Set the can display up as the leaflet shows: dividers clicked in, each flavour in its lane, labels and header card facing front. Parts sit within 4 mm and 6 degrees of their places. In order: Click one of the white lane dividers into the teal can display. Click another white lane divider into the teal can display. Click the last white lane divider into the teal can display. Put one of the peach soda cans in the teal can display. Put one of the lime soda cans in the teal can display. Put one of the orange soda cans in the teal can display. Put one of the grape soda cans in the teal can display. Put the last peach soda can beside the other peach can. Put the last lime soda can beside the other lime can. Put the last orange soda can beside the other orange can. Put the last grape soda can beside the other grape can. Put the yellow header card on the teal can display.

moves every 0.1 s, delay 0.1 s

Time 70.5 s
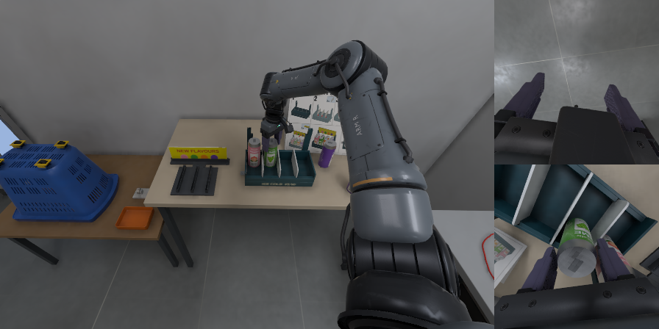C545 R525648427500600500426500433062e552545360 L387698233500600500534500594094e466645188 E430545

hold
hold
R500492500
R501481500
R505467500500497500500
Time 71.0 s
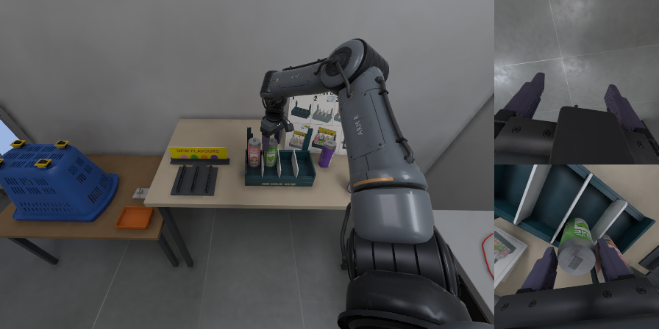C545 R525645427500600500426500433061e552544360 L387698233500600500534500594094e466645188 E430545

R513459500500493500507e504473488
R532467499500484500500
R550482497500475500500
R561496496499470500500
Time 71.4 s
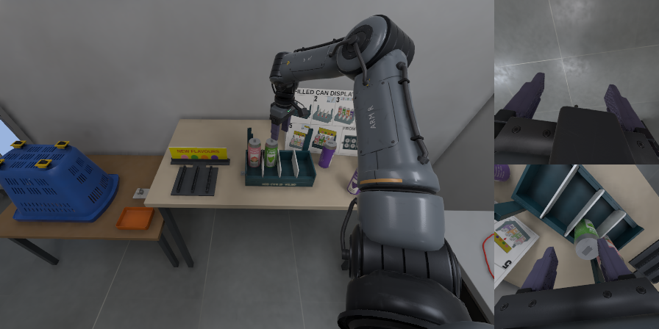C545 R535631427500600501439500421065e556534355 L387698233500600500534500594094e466645188 E430545

R563502497500468499500
R562504497500468499500
R562504497500468500500e515494493
R564504497500468500500
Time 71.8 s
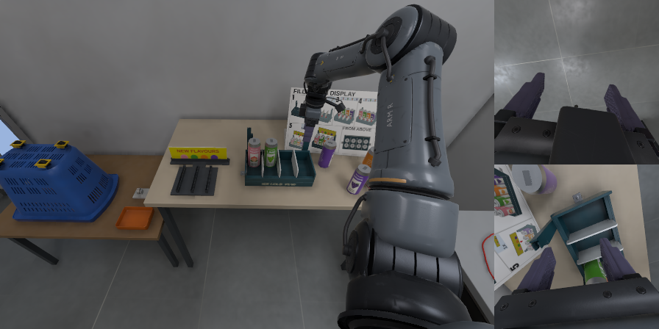C545 R562632425500600500483500401068e566530351 L387698233500600500534500594094e466645188 E430545

R564504497500468499500
R563504497500468500500
R563504497500469500500
R563504497500469500500
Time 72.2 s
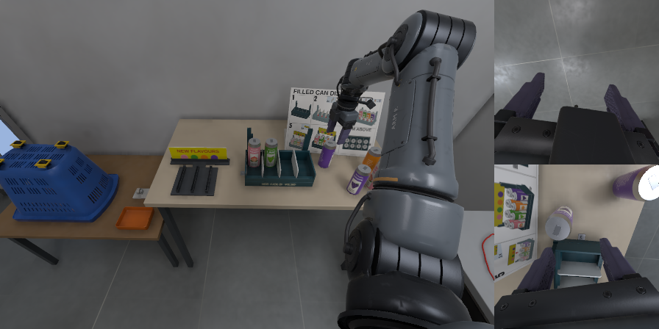C545 R590634424499600500531500405068e572530350 L387698233500600500534500594094e466645188 E430545

R563504497501468500500
R563504497501468500500
R561505497500469499500
R552511497500473499500
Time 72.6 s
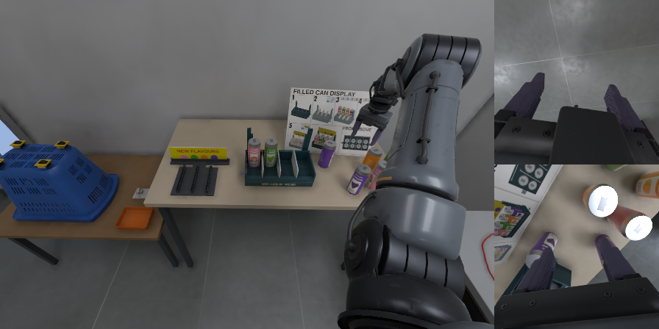C545 R618635423499600500572500431068e581538350 L387698233500600500534500594094e466645188 E430545

R541516498501480500500
R524519499501488500500
R509517500
R502510500500499499500
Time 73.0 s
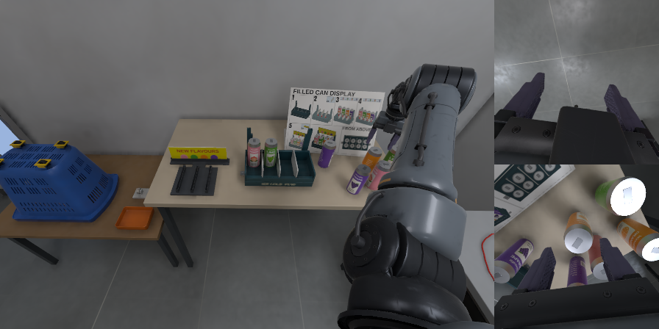C545 R633642422499600500588501452068e590550351 L387698233500600500534500594094e466645188 E430545

R500503500
hold
R500500500500501500500
R500500500
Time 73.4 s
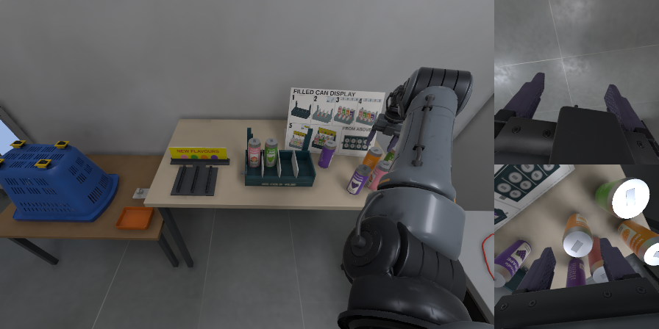C545 R633644422500600500588500452068e590552352 L387698233500600500534500594094e466645188 E430545

hold
R500501500
R501506500
R501512500
R501519500
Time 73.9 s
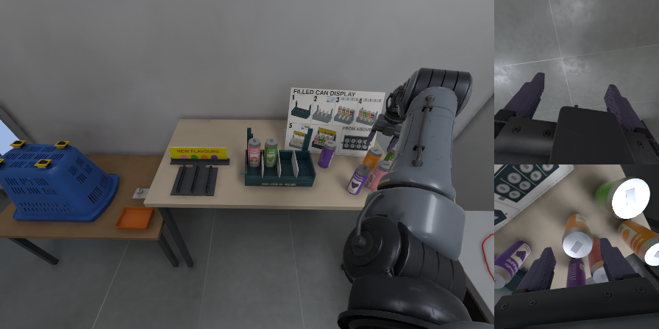C545 R633645422500600500588500452068e590553352 L387698233500600500534500594094e466645188 E430545

R501524500
R500521500
R500514500
R500506500
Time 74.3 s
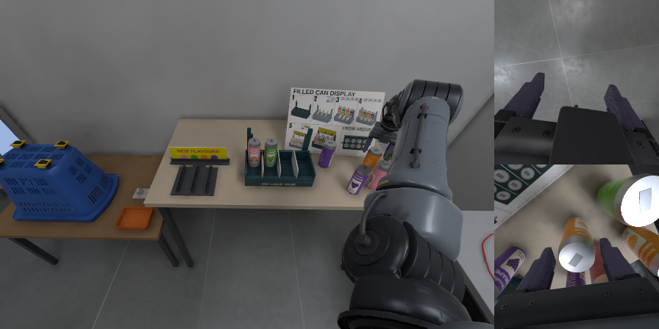C545 R633654422500600500588500452068e591559353 L387698233500600500534500594094e466645188 E430545

hold
R500500500
R500500500500500500478
R500501500
hold
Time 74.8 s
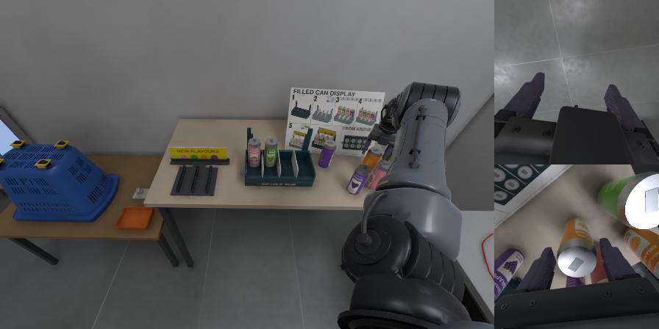C545 R633655422500600500588500452068e591560353 L387698233500600500534500594094e466645188 E430545

hold
hold
hold
hold
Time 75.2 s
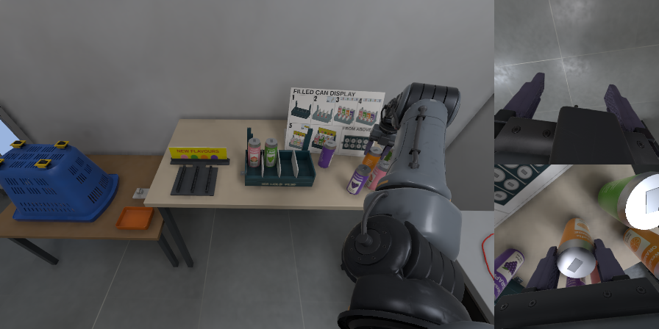C545 R633656422500600500588500452053e591560353 L387698233500600500534500594094e466645188 E430545

hold
hold
R501500500500500500490
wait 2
R500500500
hold
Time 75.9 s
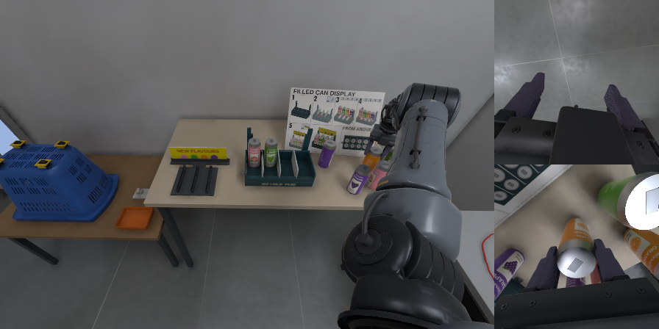C545 R633656422499600500588500452052e591560353 L387698233500600500534500594094e466645188 E430545

hold
R500492500
R500482500
R501468501
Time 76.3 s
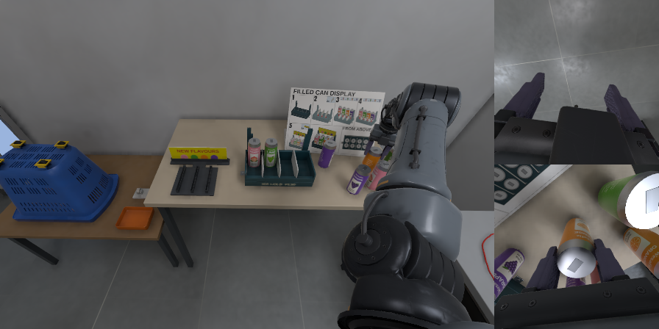C545 R633655422500600500588500452052e591559353 L387698233500600500534500594094e466645188 E430545

R501457501
R498451501500502500500
R493450501500504500500
R484453501500509500500
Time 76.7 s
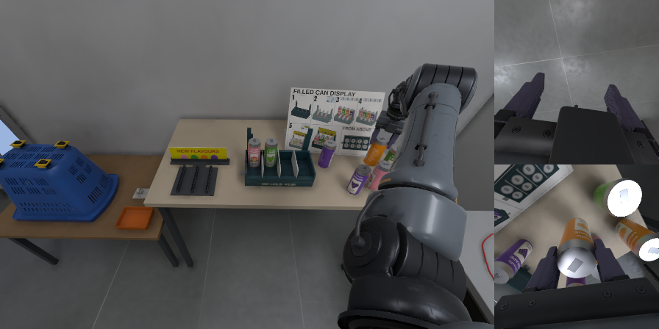C545 R633638422500600500587500451052e589548351 L387698233500600500534500594094e466645188 E430545

R474458502500515500500
R463469502500522500500
R455480502500527501500
R451491503500529501500
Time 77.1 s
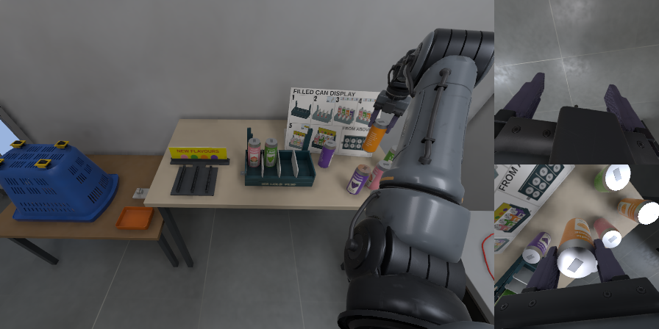C545 R622620422501600500574500432052e582533347 L387698233500600500534500594094e466645188 E430545

R450497503500530500500e479484498
R449499503499530500500e480488499
R449499503500530501500e484489498
R450499503500531501500e487492498
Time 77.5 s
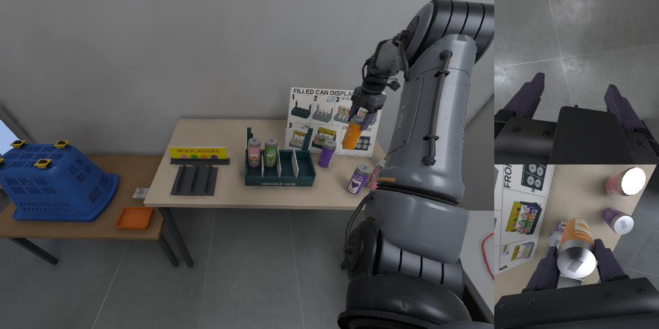C545 R600618424500600500537500407052e574525346 L387698233500600500534500594094e466645188 E430545

R450499503500531500500e489495500
R449500503500530500500e489497501
R449499503500530501500
R450499503500530501500
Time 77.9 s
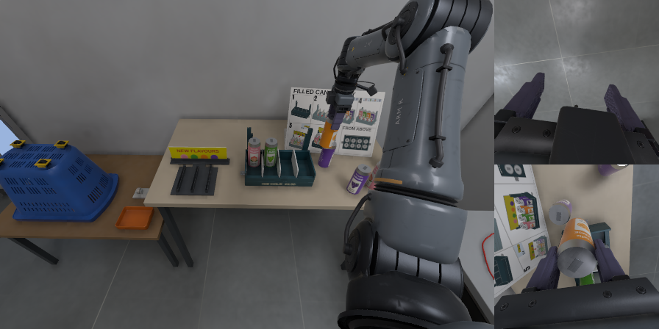C545 R577618425500600500491500400052e568523345 L387698233500600500534500594094e466645188 E430545

R449499503499531500500
R449501503499530500500
R451505503500529500500
R462515502500523501500
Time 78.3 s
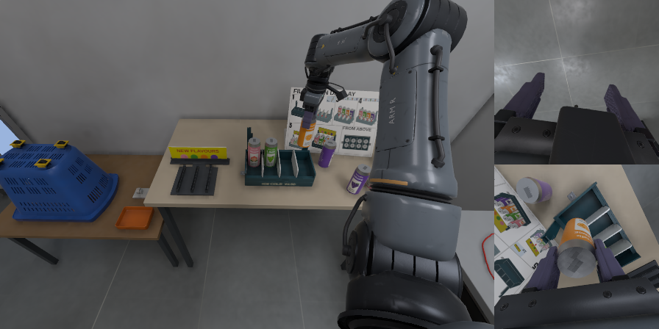C545 R555618426500600500447500415052e562524348 L387698233500600500534500594094e466645188 E430545

R474524501500516501500
R487524500500508500500
R496517501500503500500
R499508501
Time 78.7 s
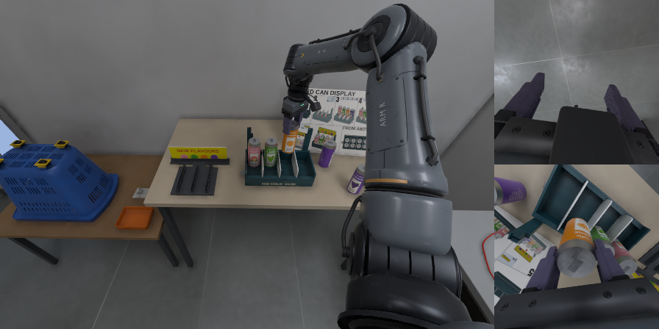C545 R543627426500600500427500431052e560530353 L387698233500600500534500594094e466645188 E430545

hold
hold
hold
R501507501
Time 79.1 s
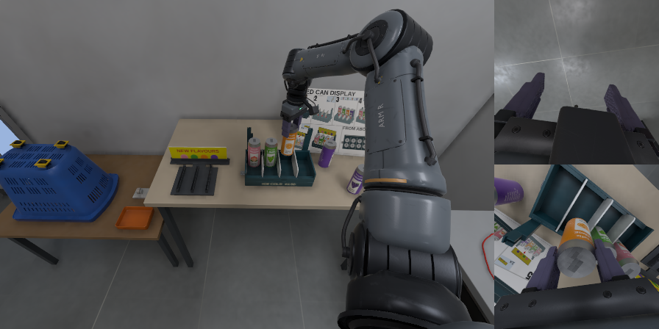C545 R542630427500600500427499432052e560532354 L387698233500600500534500594094e466645188 E430545

R501516501
R501525500e499511506
R500529500
R500527501
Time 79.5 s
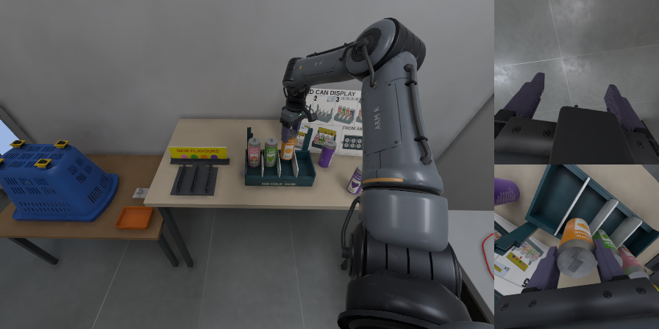C545 R543638427500600500427500432052e560535355 L387698233500600500534500594094e466645188 E430545

R500522501
R500515501
R500511500500500500510
R500505500500500500509
